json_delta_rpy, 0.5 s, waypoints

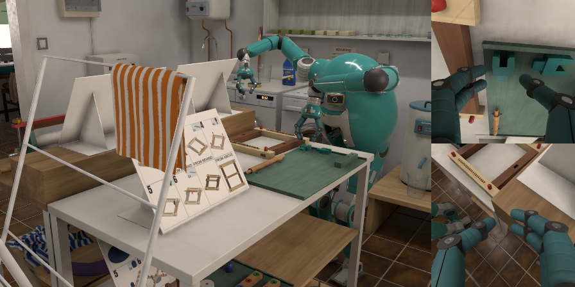R 364 -379 193, 33 57 -75, 87 -50 0, 20, tips 0 -19 145, 12 18 146, -12 18 146. L 416 105 60, 27 8 -96, -28 96 0, 46, tips 0 32 145, 12 -31 146, -12 -31 146. Base. Camera 1800 1362 577, -55 -78 -29, -82 58 0

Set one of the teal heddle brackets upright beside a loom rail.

{"right": {"position": {"x": 0.2, "y": 1.2, "z": 0.0}, "rotation": {"roll": -0.2, "pitch": 0.1, "yaw": 0.2}, "thumb": {"thumb_x": 0.0, "thumb_y": -0.1, "thumb_z": 0.0}, "index": {"index_x": 0.0, "index_y": 0.1, "index_z": 0.0}, "middle": {"middle_x": 0.0, "middle_y": -0.1, "middle_z": 0.0}}, "left": {"position": {"x": 1.2, "y": 1.6, "z": -32.0}, "thumb": {"thumb_x": 0.0, "thumb_y": 0.1, "thumb_z": 0.0}, "index": {"index_x": 0.0, "index_y": -0.1, "index_z": -0.1}, "middle": {"middle_x": 0.0, "middle_y": -0.1, "middle_z": -0.1}}, "base": {"forward": 0.0, "left": 0.2, "turn_left": 0.0}}
